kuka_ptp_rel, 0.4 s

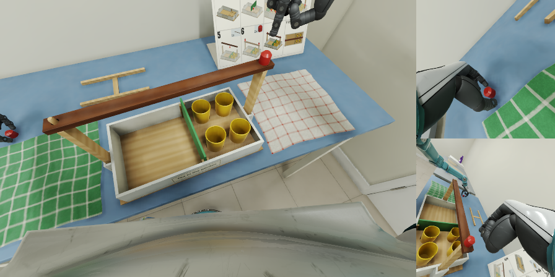R joints 91 60 -58 108 119 -64 -21, 460 -159 319, 2 34 -94, 32 89 33, 0, tips 21 44 81, 18 48 125, 6 43 74. L joints 14 64 3 71 65 -53 -3, 473 639 18, -1 0 -100, -96 -27 1, 23, tips 15 -20 124, 15 -73 126, 6 -44 74. Torso joints 277. Base. Camera 144 -5 493, 47 -4 -88, -8 -100 0

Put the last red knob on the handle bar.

L: PTP_REL {A1 0.07, A2 -0.13, A3 -0.10, A4 -0.15, A5 -0.05, A6 0.12, A7 -0.10}
L: GRIP(12.9)
L: SET_thumb({thumb_x 0.0, thumb_y -8.0, thumb_z -0.3})
L: SET_index({index_x 0.1, index_y 10.2, index_z 0.1})
